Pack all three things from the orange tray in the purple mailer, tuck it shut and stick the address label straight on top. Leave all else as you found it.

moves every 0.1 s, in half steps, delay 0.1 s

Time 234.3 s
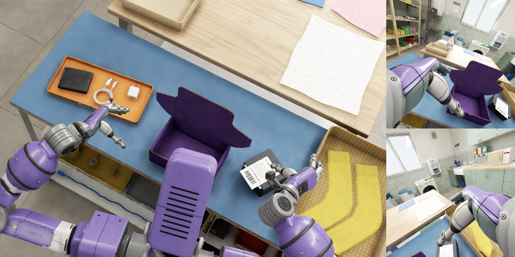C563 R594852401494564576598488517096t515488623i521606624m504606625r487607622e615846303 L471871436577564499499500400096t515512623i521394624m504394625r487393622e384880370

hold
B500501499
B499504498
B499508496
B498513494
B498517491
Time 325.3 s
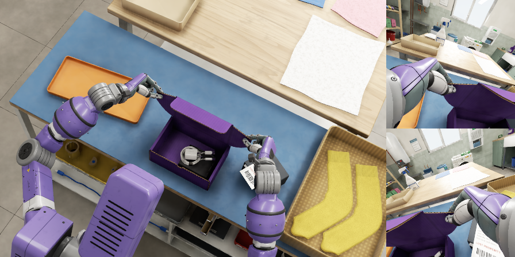C563 R570898441448561559575500566000t515539625i517554626m506543574r490540566e572912334 L497898482578561488485501401000t515459625i516445626m507456574r490460566e401907426

Rt502521491i504477490m500500497r500500497 Lt504472486i505526486m500500497
R498500498500502500500t504528487i506472485 L498500498500498502500i505527486m500500497r500500497
R488500485498514498500i505473486m500500497r500500497 L494500483500486504500m500500497r500500497
R477500474496526496500m500500497r500500497 L490500467498474504500i505527486m500500497
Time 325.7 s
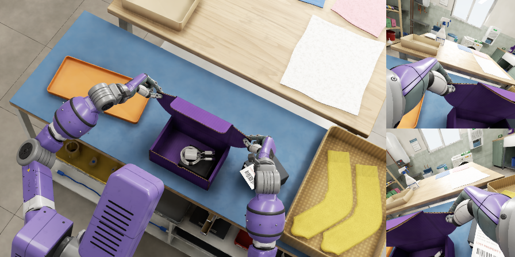C563 R570898441449561560576500565000t515540624i517551625m506543571r490540563e572913333 L497898481578562489486500401000t515457624i517446625m507456570r490460562e400906426

R467500469496530496500m500500497e497512494 L491500457498470504500m500500497r500500497
R463500476494532497500t505526488m500500497r500500497 L499500456501470506500
R458500482494532497500 L509500455499468508500i505527486m500500497r500499497
R451500489494532497500t506524488m500500497r500501497 L517500452499466508500t506476488m500500497
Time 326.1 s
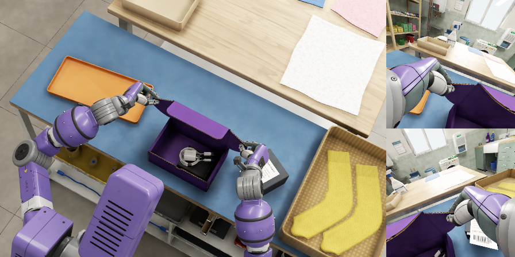C563 R565898435466565568589500545000t513542623i517553626m506543568r490540559e571914333 L495898474575565507509500400000t513455623i516445626m507456567r490460558e399906426

R447500494494530499500 L523500451499470506500
R448502500494526499500t506523489m500500497r500501498e485484546 L527502455498476504500t506477489m500499498r500499499
R450504505494522501500e490474539 L530504461498480504500
R450506507496518500500e490470537 L532506460498482504500e553488508
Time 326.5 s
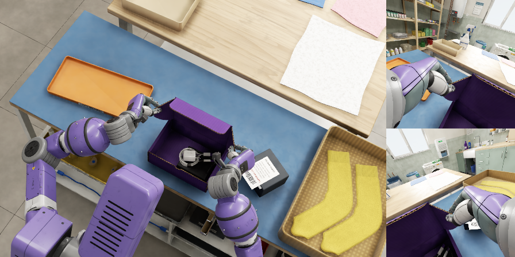C563 R556898433483568571597499524000t516541624i517553626m506543564r490541557e569911341 L498898466570568523531501405000t516457624i516444626m507455564r490458556e409905428

R454512503496514500500t502525488m500501499r500502499e493474527 L528512463498486502500m500500499r499499499e539480508
R460516498498508500500e498480516 L520516466498490502500e521480506
R465524492498504500500e504484502 L509524467t500473487e504482504
R472530485e511488489 L503530468e488486501
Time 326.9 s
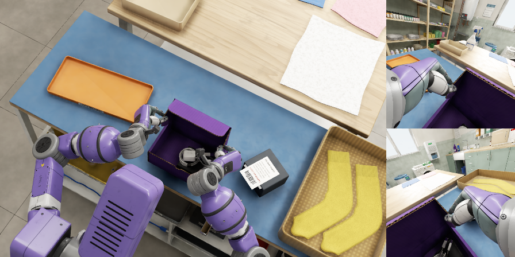C563 R549899433491568572599499513000t518539624i516553626m506544563r490543556e568906345 L501900459566569531542501409000t518458624i516445625m507455563r489457556e414901429

R474536483e514492480 L497536470496504500500e480488500
R478538482t499527488i506471485m500501499e514492478 L497538472e478490500
R480540484496492504500e516492476 L497540476496506500500e478492498
R485540488498492504500e515492474 L498540480496506498500e477504496
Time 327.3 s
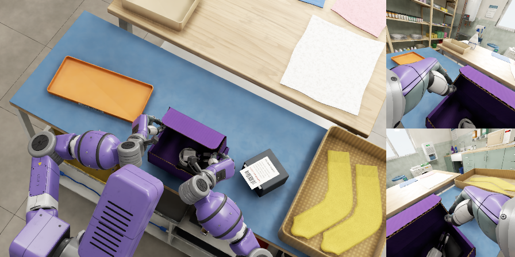C563 R545905427493568573599498512000t519539624i516554626m506545563r490543556e572904340 L499905453565568532543502410000t518458624i516444625m507455563r489457555e409899429

R489540489500490504500e515492470 L498540484496510498500
R491540491500488504500e513502468 L499540488498512498500
R491538493500486504500 L499538490498512496500
R493538495500486504500t498528487i506470484 L497538490498514496500t498472487
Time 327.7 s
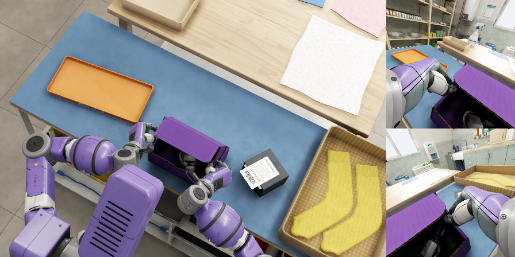C563 R544912424490567574599498516000t518538624i516554626m506545562r490543556e574904334 L497912450568567531540502408000t518459624i516444626m507455563r489457555e404902428

R495538494500486504500 L497538490498516496500
R496538496500484504500 L499538494496516498500
R496538496500482504500 L500538496496518498500
R498538498498482504500 L502538496496518500500
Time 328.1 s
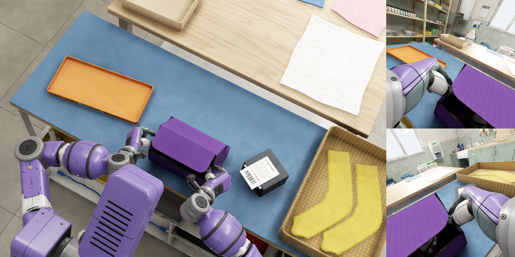C563 R543918422484565574597498523000t517536625i516554626m506545562r490543556e576907327 L495918449571565526533502406000t517461625i516444626m507455563r489457555e397905425

R498526500 L504528498
Ri506471485
R498510502
hold
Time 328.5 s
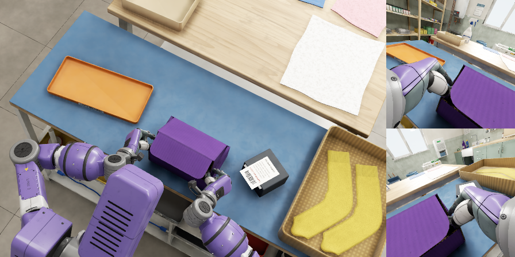C563 R543921422481565574596498527000t517534625i516553626m506545562r490543556e576908325 L495921448572565523529502404000t517463626i516444626m507455563r489457555e395906425

Rt498525490i504478490 Lt499475490i504522490
Rt499509498i501492498 Lt499491497i501508497
R498506502t500499500i500501500 L506508499t500501500i500499500
Rt500499500i500501500 L506506499496506500500t500501500i500499500
Rt500499499i500502499 Lt500501500i500498500
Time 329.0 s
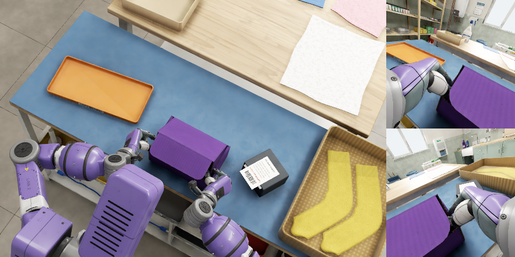C563 R543921422479565573596499528004t517531626i516554626m506545562r490543556e576908324 L495922448572565522528501404001t517465626i516442626m507455563r489457555e395906425

Rt499500499i499504500 Lt500501500i500498500
Rt499498499i499509500m500499502r500499502 Lt500506499i500495500m500500502r500501502
Rt498499499i498514499m500499506r500499505 Lt499511498i500488499r500501505
Rt498500499i499513498m500500505r500499505 L500500500t498514498i499482499m500501507r501503506
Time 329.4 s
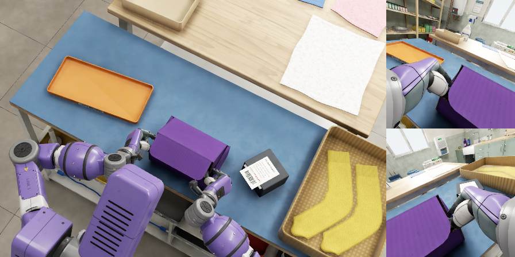C563 R543922422478565572596500529008t517529625i516559627m506545563r490543557e576908324 L495922448573566520526500404007t517469626i516438626m507455564r489458557e394906424

Rt499502499i500506497m500497505r500499505 Lt499515499i500477498m500501504r501502506
Rt499503500i500497500m500499506r500499505 Lt499515500i499482500m499501507r501501505
Ri500494501r500499504 Lt500516500i500486500m499500505r500500504
Rm500501504r500499503 Lt500517500i500488501m500500505
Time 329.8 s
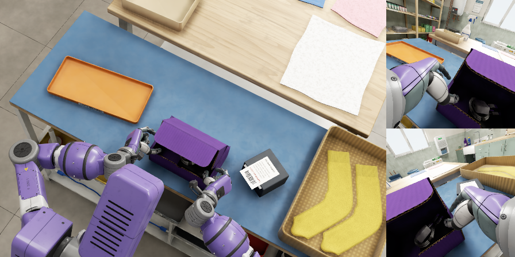C563 R542922422478565572596500529008t515531624i515566625m507542571r490541564e576908324 L495922448573566520526500403037t515487624i515413625m506457571r490460564e394906424

Rt500501500 Lt500514500i500491501m500500502
Li500496500m500500501
hold
hold
